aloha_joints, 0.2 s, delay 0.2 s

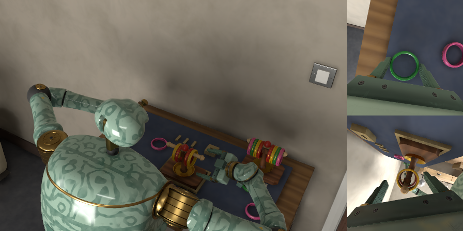R joints 50 66 -50 115 -64 49 70, 462 -152 973, 17 92 -34, -86 -3 -51, 95. L joints 108 59 -111 121 -137 78 48, 500 261 893, 37 0 -93, 0 -100 1, 75. Torso joints 272. Base. Camera -607 -587 2085, 70 38 -61, 50 -86 3
[1.880, 1.025, -1.944, 2.118, -2.398, 1.361, 0.832, 0.68, 0.878, 1.151, -0.877, 2.011, -1.120, 0.850, 1.215, 0.86, 0.272, 0.000, 0.000, 0.000]

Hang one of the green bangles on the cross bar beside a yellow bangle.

[1.927, 0.972, -1.800, 2.126, -2.128, 1.410, 0.942, 0.65, 1.105, 1.174, -0.952, 1.863, -1.375, 1.198, 1.042, 0.86, 0.272, 0.000, 0.000, 0.000]
